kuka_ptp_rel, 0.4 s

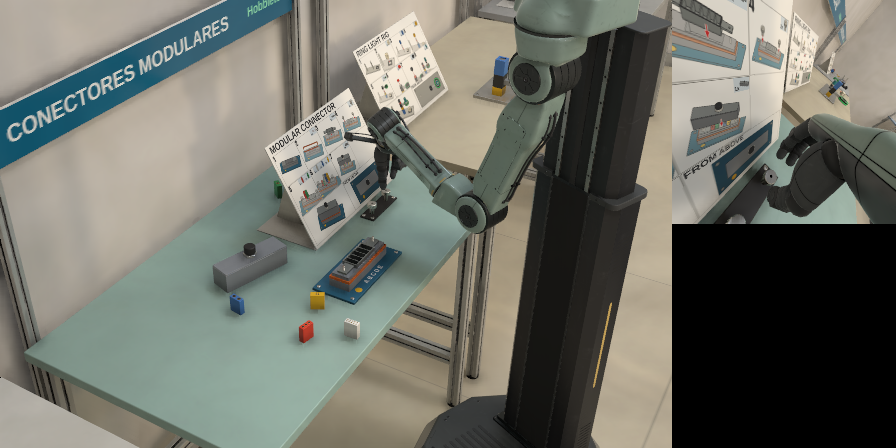R joints 82 12 102 -31 -93 53, 60 -538 82, 1 -1 -100, -80 -61 0, 43, tips 19 25 149, 31 87 150, 9 87 149, -13 49 79. Torso joints 732. Base. Camera 1388 1144 1335, -47 -69 -55, -82 57 -1

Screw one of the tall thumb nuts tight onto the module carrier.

PTP_REL {A1 0.22, A2 0.72, A3 -1.23, A4 0.05, A5 -0.22, A6 0.15}
GRIP(42.6)
